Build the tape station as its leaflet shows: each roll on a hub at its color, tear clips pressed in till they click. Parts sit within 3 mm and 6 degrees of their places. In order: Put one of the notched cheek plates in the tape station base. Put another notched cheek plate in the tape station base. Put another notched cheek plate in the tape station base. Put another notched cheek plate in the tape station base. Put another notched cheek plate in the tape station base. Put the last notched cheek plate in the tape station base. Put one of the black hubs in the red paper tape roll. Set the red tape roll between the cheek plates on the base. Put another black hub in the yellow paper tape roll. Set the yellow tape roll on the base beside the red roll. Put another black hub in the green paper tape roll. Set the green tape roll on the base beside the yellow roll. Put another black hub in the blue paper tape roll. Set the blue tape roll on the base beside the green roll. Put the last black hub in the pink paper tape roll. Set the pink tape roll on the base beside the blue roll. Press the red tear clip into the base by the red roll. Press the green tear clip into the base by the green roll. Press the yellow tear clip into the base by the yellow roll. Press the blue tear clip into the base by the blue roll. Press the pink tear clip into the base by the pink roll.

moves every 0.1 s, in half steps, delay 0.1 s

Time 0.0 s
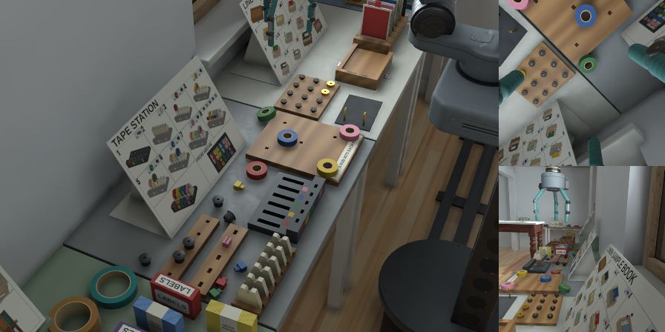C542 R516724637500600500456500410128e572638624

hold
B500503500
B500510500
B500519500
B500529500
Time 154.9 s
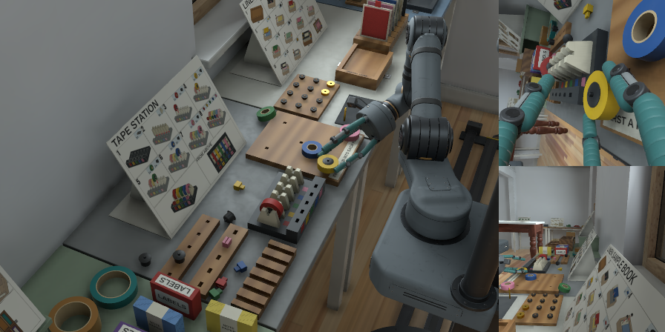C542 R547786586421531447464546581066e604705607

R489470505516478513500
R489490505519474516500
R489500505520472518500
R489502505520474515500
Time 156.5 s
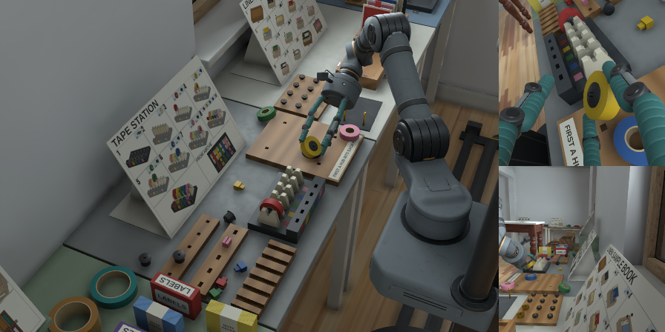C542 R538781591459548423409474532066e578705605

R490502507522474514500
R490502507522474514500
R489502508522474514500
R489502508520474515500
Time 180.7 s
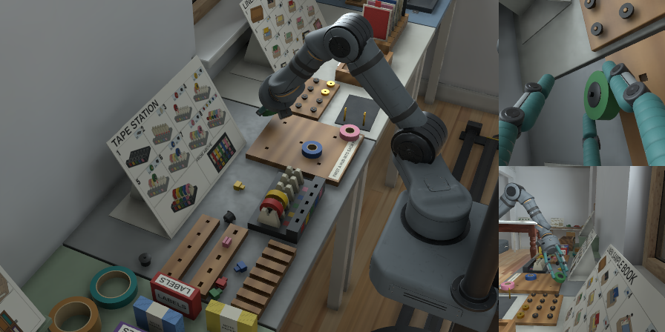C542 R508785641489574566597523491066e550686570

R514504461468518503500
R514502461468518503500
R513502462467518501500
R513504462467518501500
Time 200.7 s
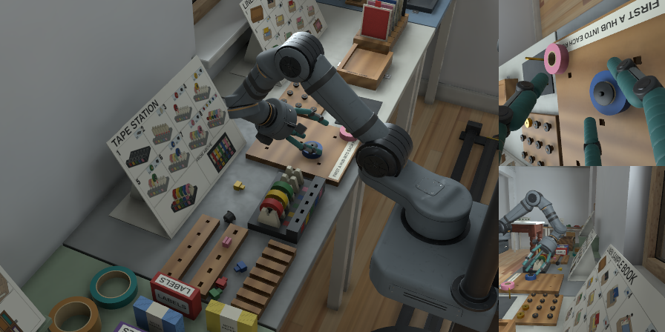C542 R538787605573557537515539409080e519697560

R498496497515506470500
R496496498517506471500
R496498498517506471500
R499502498513504476500
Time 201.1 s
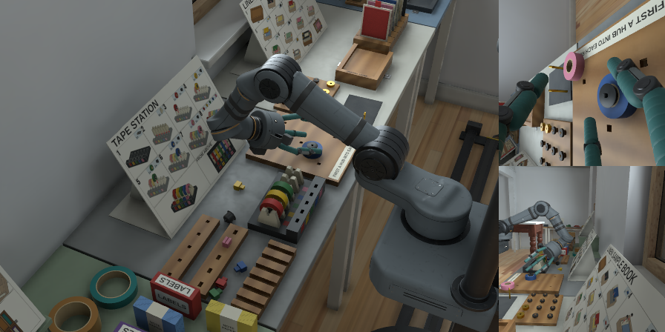C542 R538786604584538538519545413080e508712560

R499508498507502485500
hold
R500502500502500499500
hold
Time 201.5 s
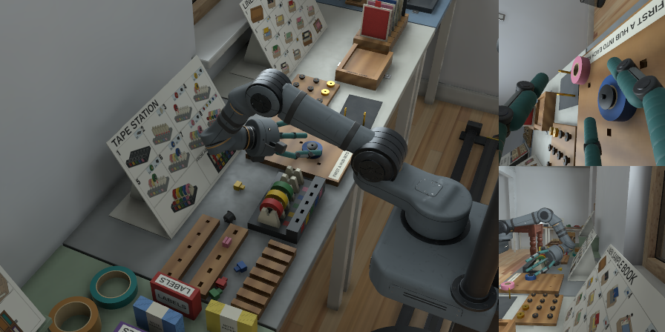C542 R538787604587531539521547414080e506718560

hold
R501506502
R503514501502500499500
R500518500
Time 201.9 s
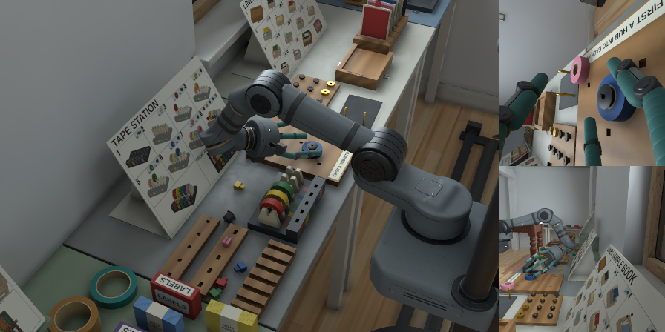C542 R538789604587530539521548415080e505719560

R498520501
R500518500
R499514498
R499508498
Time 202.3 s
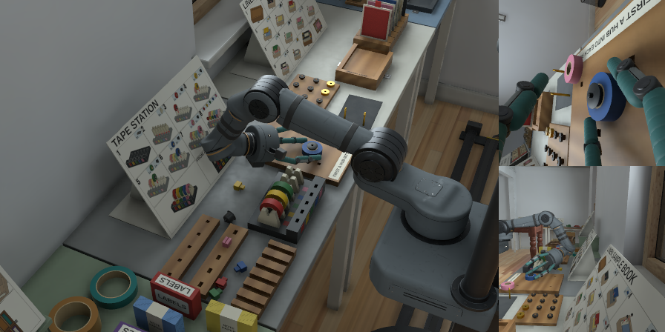C542 R538793604587530539521548415080e504723560

hold
hold
hold
R500502500500500500479
hold
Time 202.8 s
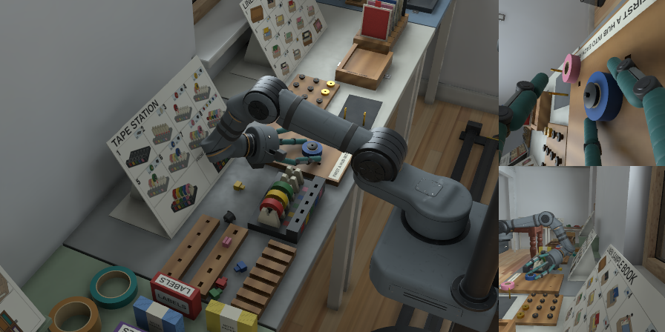C542 R538793604587530539521548415080e504723560

R498500501
hold
hold
hold
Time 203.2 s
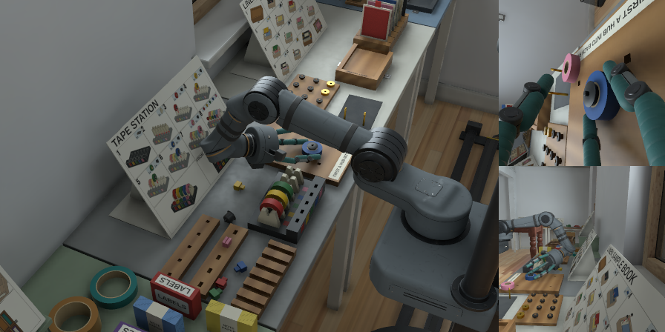C542 R537793604587530539521548415068e504723560

hold
hold
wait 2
R500476500498500501500
R500454500498500504500
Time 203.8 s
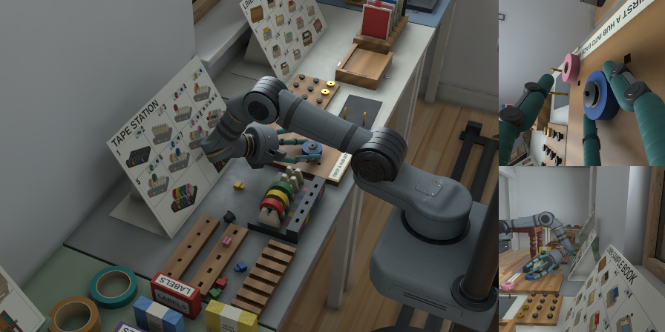C542 R537791604587530539522547415067e505721560

R494464499490498514500
R491488501482494523500
R488500504478492528500
R487502502478492528500
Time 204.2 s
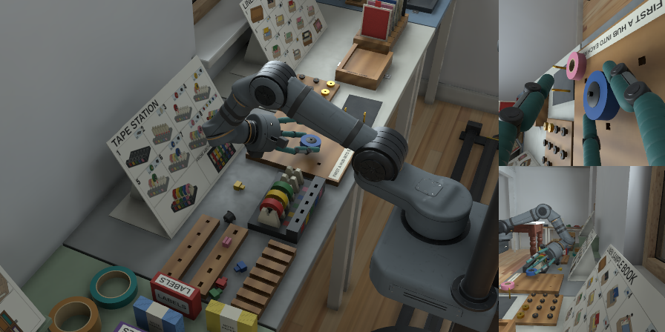C542 R536787604579548538519540410067e511706559

R486504500478492528500
R486504500476490529500
R487504502476490529500
R487502502476492529500
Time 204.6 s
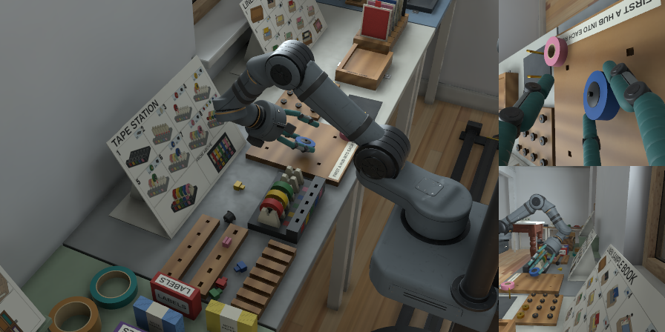C542 R533787604566567534519530406067e521694560

R487502502476492529500
R487504502476492529500
R487502502478492528500e559470518
R486502500479492529500
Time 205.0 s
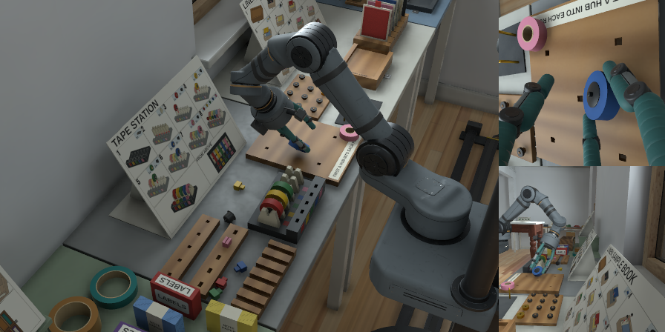C542 R530788605547585524520517403067e533686563

R486502500476492529500
R487502499476492529500
R487502499476490529500
R487502499476490529500
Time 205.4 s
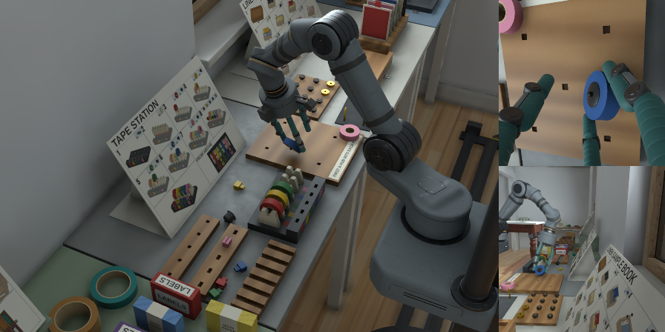C542 R526788605526596512524505403067e544682567

R486502500476492529500
R486502500476492529500
R484500499476490529500
R484500499476490529500
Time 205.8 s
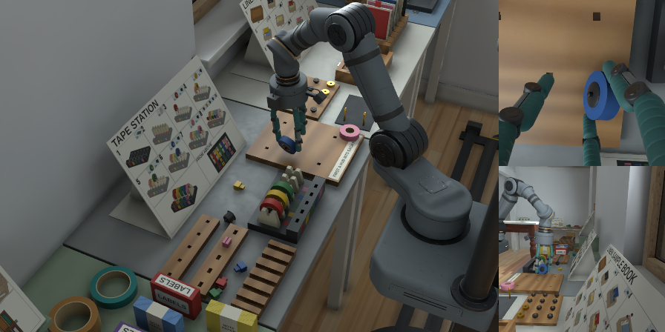C542 R523789605505600495532494405067e553682573

R486500497476492529500
R487502499476492529500
R490512500482494523500
R494520499490496514500
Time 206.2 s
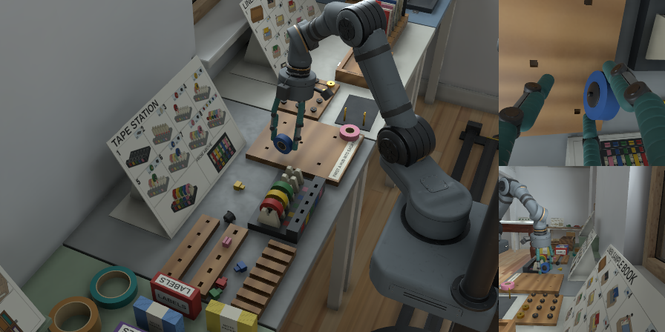C542 R520789605485597479540486409067e559685582

R496514498495498506500
R499504498498500501500
hold
hold
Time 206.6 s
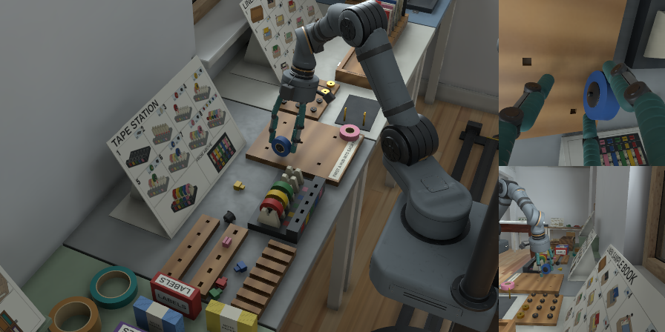C542 R519791605481595475542485410067e560687583

hold
hold
R501506497
R498512497
R498512497
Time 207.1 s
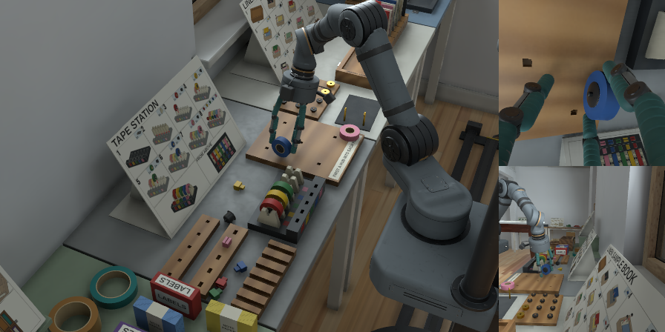C542 R519793604481595475542485410067e559687584

R499510498
hold
R500502500500500500510
R500500500500500500507
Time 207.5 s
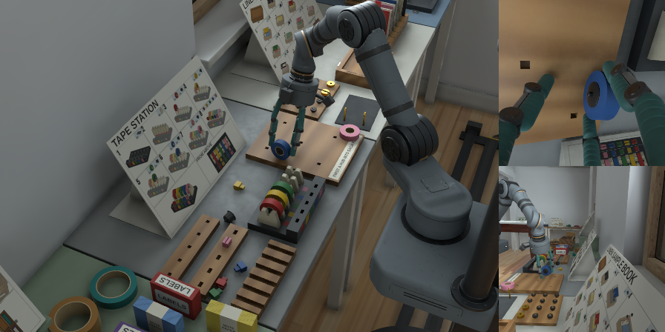C542 R519794604482595475542485410069e559687584

hold
hold
R502500499502500499500
R502500499510500493500
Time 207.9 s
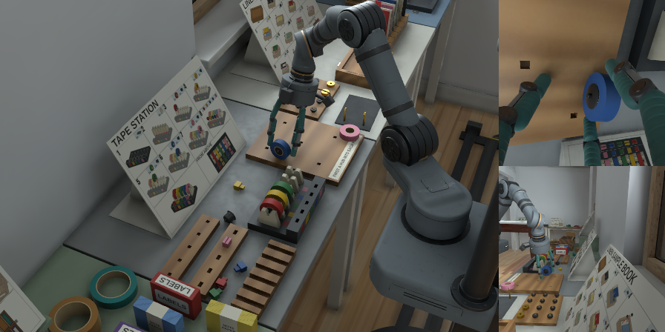C542 R519794604483596477541486410075e559687584

R500498500518500487500
R497494499523500481500
R499494498525498480500
R499494498527498479500
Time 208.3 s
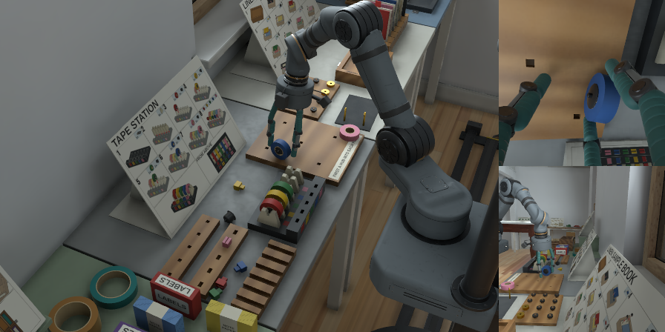C542 R519793604495600494541496409075e554683575

R500494500527500479500
R499494498527500479500
R499494498525500480500
R497494499523500484500
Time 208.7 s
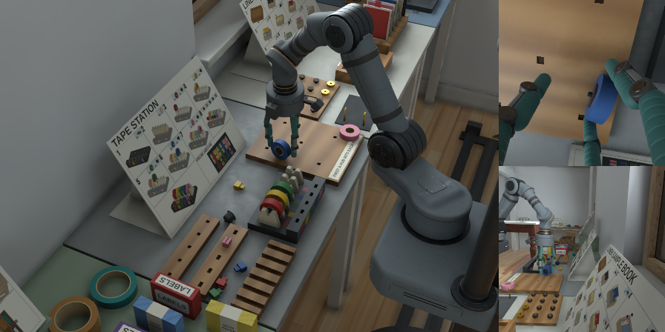C542 R519792604508599511541507409075e547680566

R497496499518498487500
hold
R500500500502500496500
hold
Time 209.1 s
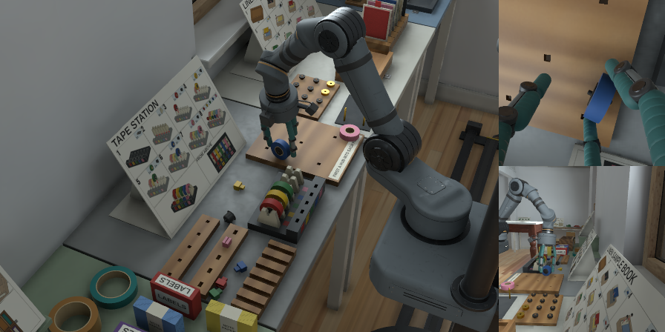C542 R519791604514597519542512410075e543680563

hold
hold
R500500500500500500484
hold
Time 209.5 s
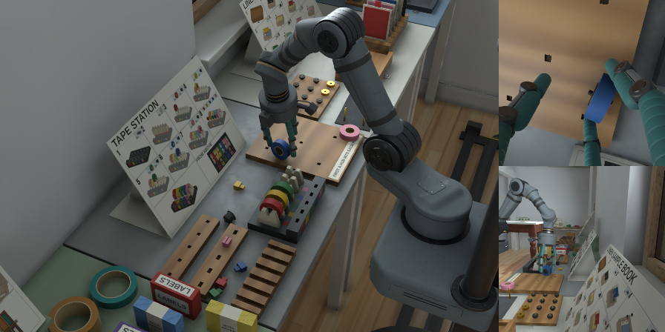C542 R519791604514597519542512410073e543680563

hold
hold
hold
hold
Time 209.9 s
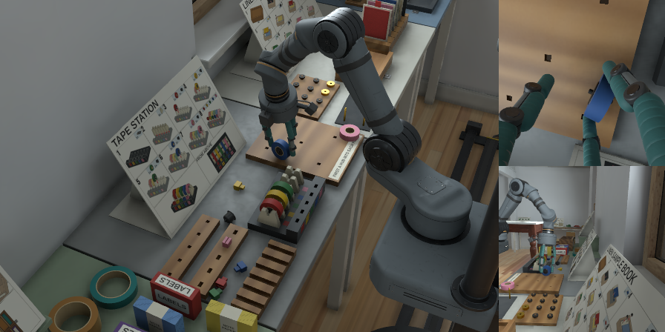C542 R519791604514597519542512410067e543680563

hold
hold
R503480501
R502458499
R501436487501500502500
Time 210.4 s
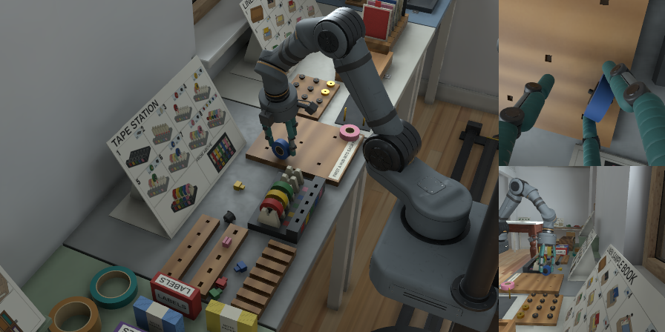C542 R519787604514597519542512410067e545679561

R501426473502496499500
R503444444501492497500
R502470418499488498500
R501490407500486500500
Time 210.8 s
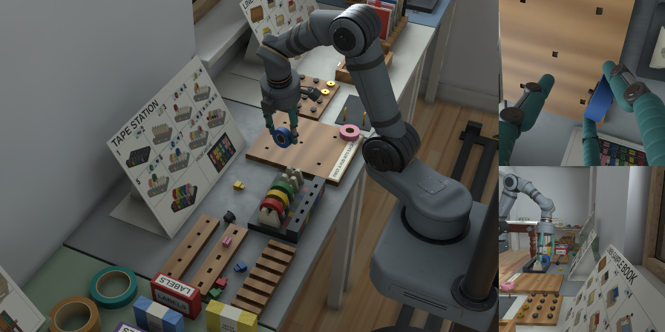C542 R519775595513597521546513412067e553672550

R503498403499484498500
R501500404497484499500
R502502411497486499500
R502512436497490499500
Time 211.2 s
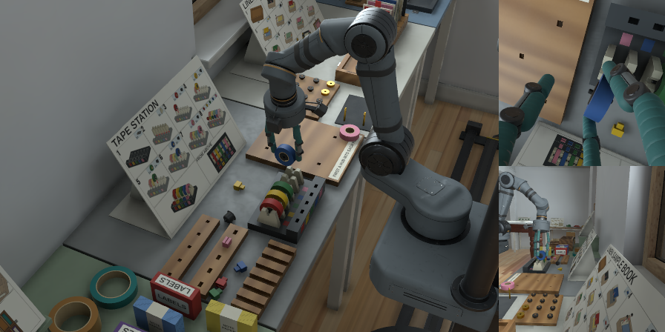C542 R520774574510597523556513418067e558669538

R502522464
R500516486497498499500
R499506496
hold
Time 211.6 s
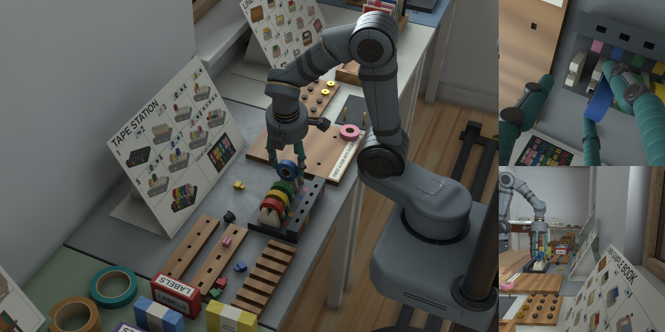C542 R520778567509597522559512420067e557669536

hold
R498500501501494497500
R497502499501488497500
R496506498500490500500
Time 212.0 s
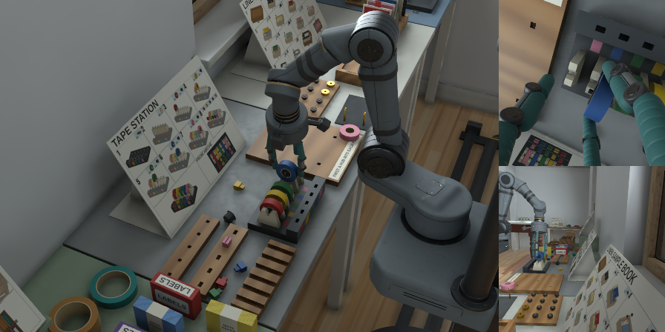C542 R520778567509597522563512423067e556669537

R499510498
R500514500
R500516500
R500522500
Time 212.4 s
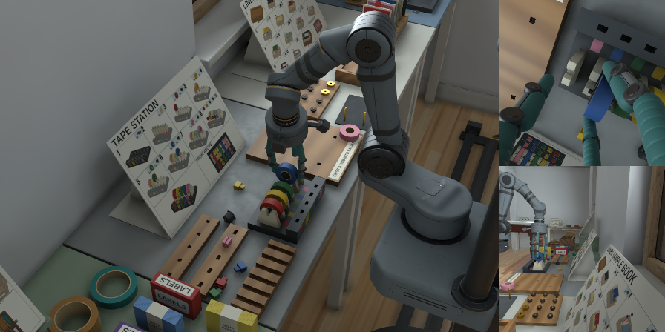C542 R520780567509597523564512424067e555669537

R500526500
R500526500
R500524500
R500520500
